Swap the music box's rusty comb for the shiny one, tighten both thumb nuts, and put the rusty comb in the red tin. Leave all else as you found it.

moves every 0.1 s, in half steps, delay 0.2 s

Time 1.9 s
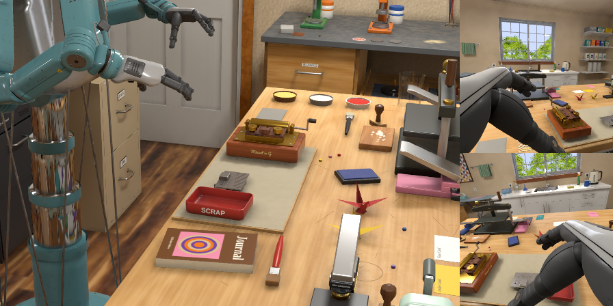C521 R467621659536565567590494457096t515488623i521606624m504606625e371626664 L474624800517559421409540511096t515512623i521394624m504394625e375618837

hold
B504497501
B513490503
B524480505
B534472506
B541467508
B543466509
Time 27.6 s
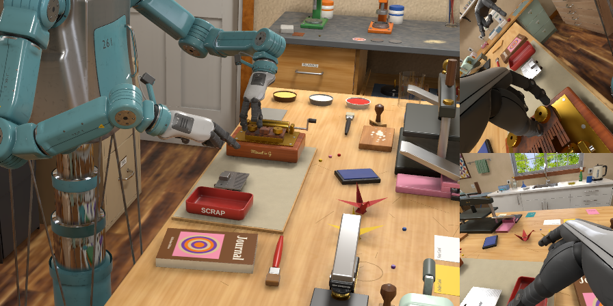C521 R493641631533565568592494461072t515488623i516606624m506544575e388639617 L519664725500600500524501597003t501467625i530442625m506456572e480624799

Li494509497
Lt512492499
Lt512491498i494509496
Lt512490497i493510496
Lt512489496i493510495
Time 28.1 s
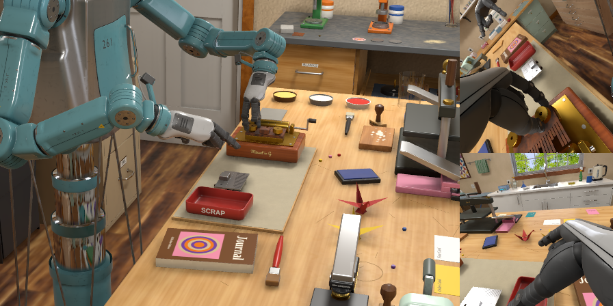C521 R493641631533565568592494461072t515488623i516606624m506544575e388639617 L519664725500600499524501597005t505468625i527441626m506456572e480624799

Lt512487495i494512495
Li496513495
Lt508485496
Lt503502500i498498500
Lt502505500i499495500
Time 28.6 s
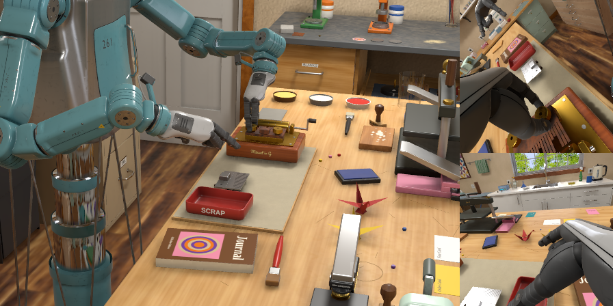C521 R493641631533565568592494461072t515488623i516606624m506544575e388639617 L519664725500600499524501597010t515471625i516437625m506456572e480624799

Lt500505500i499495500
Lt495503500i503497500
Lt488500500i510500500
Lt484495500i515505500
Lt486492500i514507500
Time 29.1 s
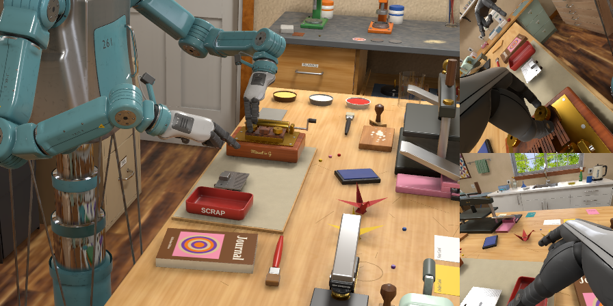C521 R493641631533565568592494461072t515488623i516606624m506544575e388639617 L519664725500600500524501597018t514476625i517432626m506456572e480624799

Lt494491500i506509500
Lt504488499i497511498
Lt510486498i492514496
Lt512491499
hold
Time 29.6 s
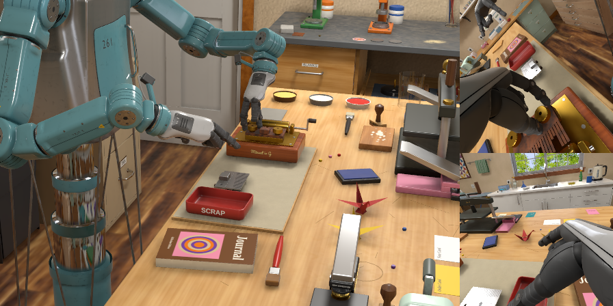C521 R493641631533565568592494461072t515488623i516606624m506544575e388639617 L519664725500600500524501597001t502466625i530443625m506456572e480624799

Lt512492499i494509497
Lt512491498i494509496
Lt512491497i493510495
Lt512489496i493511495
Lt512488496i493511496
